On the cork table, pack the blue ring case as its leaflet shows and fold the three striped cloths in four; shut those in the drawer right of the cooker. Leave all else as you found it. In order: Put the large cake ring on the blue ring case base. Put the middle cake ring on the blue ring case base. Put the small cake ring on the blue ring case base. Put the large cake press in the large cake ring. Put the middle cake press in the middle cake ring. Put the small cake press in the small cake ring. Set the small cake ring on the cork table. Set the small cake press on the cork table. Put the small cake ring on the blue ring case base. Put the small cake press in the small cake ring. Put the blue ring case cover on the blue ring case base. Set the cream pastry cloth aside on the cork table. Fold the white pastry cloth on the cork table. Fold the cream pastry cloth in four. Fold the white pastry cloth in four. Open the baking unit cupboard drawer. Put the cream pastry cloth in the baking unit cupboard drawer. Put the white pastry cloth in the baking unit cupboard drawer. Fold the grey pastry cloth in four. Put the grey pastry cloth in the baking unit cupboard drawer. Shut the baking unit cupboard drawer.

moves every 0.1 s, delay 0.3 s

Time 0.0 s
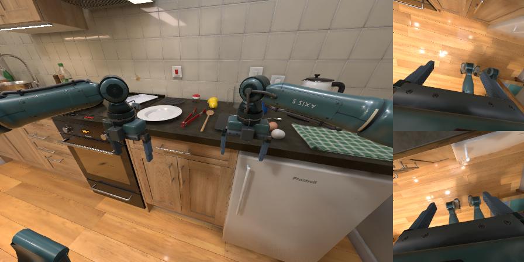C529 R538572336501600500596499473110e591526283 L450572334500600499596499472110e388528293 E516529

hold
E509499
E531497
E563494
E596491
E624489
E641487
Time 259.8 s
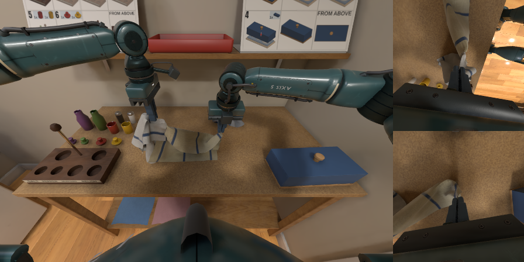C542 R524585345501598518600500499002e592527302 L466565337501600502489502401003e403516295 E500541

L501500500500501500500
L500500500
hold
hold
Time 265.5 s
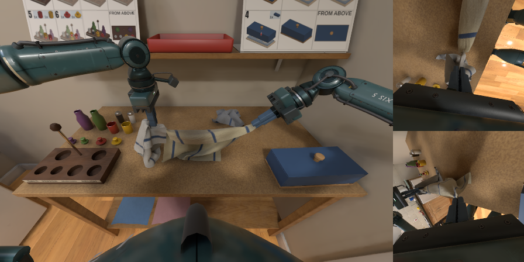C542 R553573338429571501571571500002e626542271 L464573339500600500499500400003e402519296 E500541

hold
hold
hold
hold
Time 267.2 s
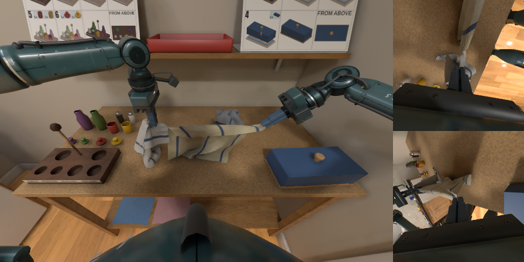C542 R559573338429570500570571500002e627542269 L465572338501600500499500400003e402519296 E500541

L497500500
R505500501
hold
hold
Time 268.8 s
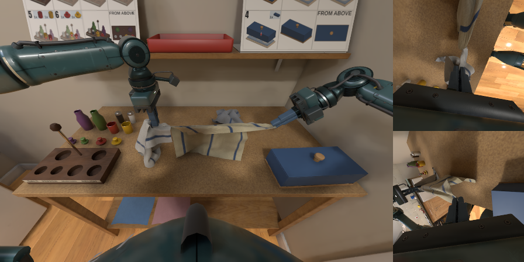C542 R567572338428569500569572500002e629543266 L466572338503600500499500400003e402519296 E500541

R522500500
hold
hold
hold
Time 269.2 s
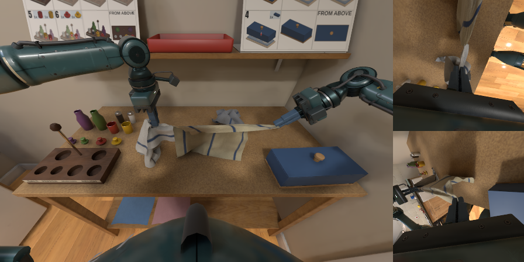C542 R571572338427569500569573501003e629543265 L466572338503600500499500400003e402519296 E500541

hold
R520501501
R528500501
R526500500
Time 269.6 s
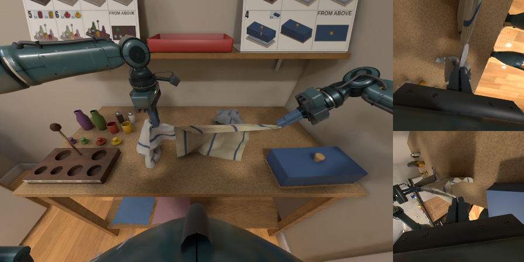C542 R571572338427569500569573501003e629543265 L467572338504600500499500400003e402519296 E500541

R519501500
hold
hold
L500500500500500501500
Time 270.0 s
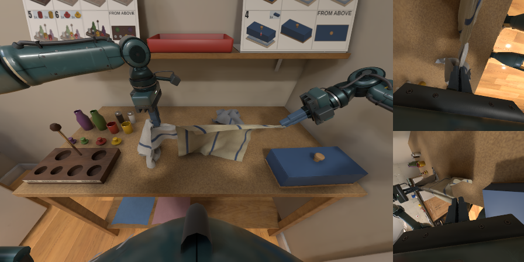C542 R575572338427568500568573501003e629543264 L468572338505600500498500400003e403519296 E500541

hold
hold
R500500500
hold
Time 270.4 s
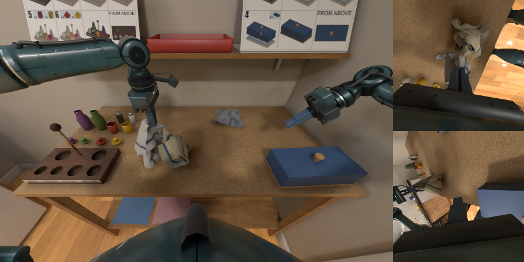C542 R579572338429570501570571500000e630542264 L464573338500600500499500400003e403519296 E500541

hold
hold
hold
hold
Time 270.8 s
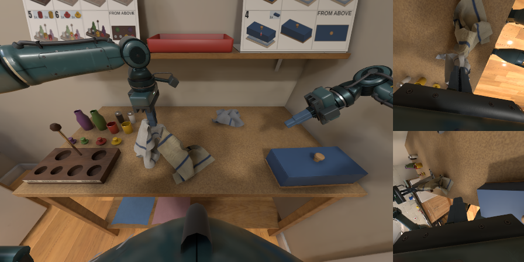C542 R579572338429571500571571500000e630542264 L464573339500600500499500400003e403519296 E500541

hold
hold
hold
hold
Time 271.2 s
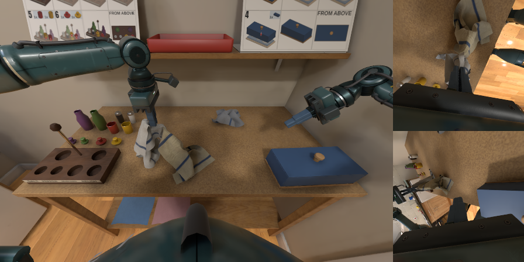C542 R579572338429571500571571500000e630542264 L464572339500600500499500400003e403519296 E500541

hold
hold
hold
hold
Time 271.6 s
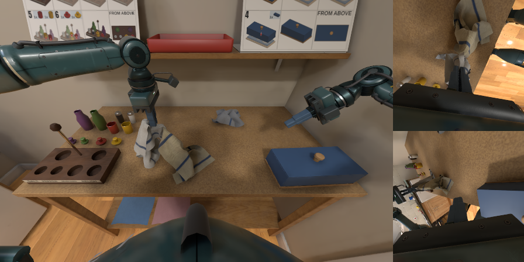C542 R579572338429571500571571500000e630542264 L464573339500600500499500400003e403519296 E500541

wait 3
R498500500499501500508
R488501499495504501500
R477501499491508501508
R472502499489510501500
R471501499489510501505
R471502499489510501500
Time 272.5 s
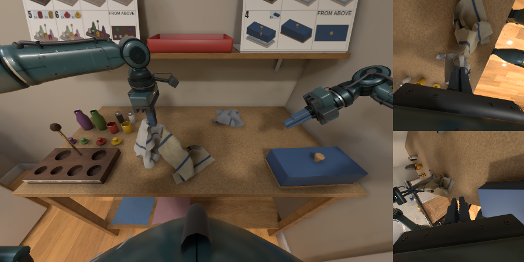C542 R576573338429570500570571494010e629543264 L464572339500600500499500400003e403519296 E500541

R471502499489510501505
R471502499489510501500
R472501499489510501506
R471501499489510501500
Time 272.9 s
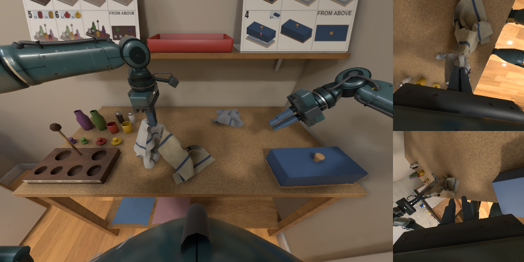C542 R563573338428569499567569472020e628543267 L464573339500600500499500400003e403519296 E500541

R472501499489510501505e495495510
R471502499489510501500e495496509
R472501499489511501506
R471502499489510501500
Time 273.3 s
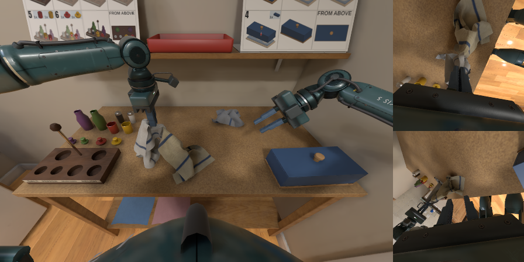C542 R551574337427568499560563451031e626543272 L464572339500600500499500400003e403519296 E500541

R472501499489510501505
R471502499489510501500
R471501500489510501505
R472501500489510501500
